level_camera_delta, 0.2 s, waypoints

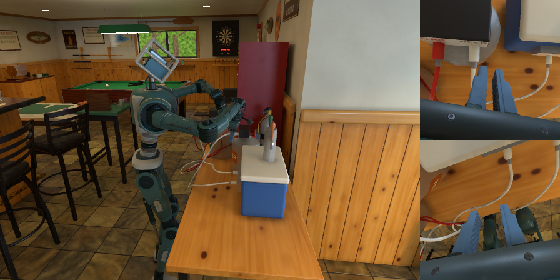R 114 507 1341, -14 98 12, -23 9 -97, 29. L 121 483 1511, 42 90 -13, -30 0 -95, 10. Base. Camera 1605, 0 36 93, 100 1 0

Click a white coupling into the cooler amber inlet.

R479533452496505500500 L513485460496530494490 B500500500
